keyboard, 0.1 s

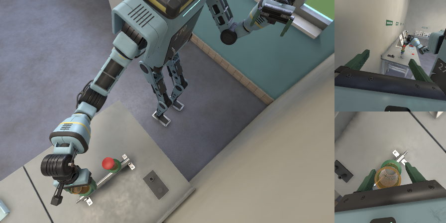R -330 791 3, 5 94 -33, -99 0 -14, 80. L 404 509 588, -54 7 -84, -83 9 55, 110. Base. Camera 941, 1 92 40, 100 -1 0

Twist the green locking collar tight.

R> d1 f1 i3
